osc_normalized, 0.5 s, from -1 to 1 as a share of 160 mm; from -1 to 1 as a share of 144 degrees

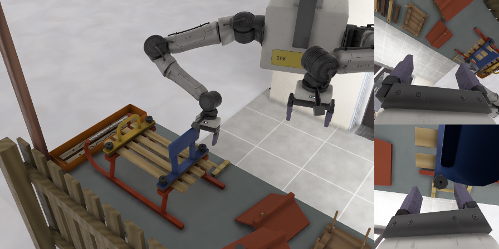R 339 -311 239, 28 -3 -96, -10 -99 0, 70. L 599 63 625, 0 0 -100, 0 -100 0, 94. Base. Camera 1547 22 1298, -75 -26 -62, -31 95 -2

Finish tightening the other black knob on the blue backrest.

[0.226, 0.496, 0.407, 0.000, 0.000, 0.000, -0.50, 0.000, 0.000, 0.000, 0.000, 0.000, 0.000, -1.00, 0.000, 0.000, 0.000]
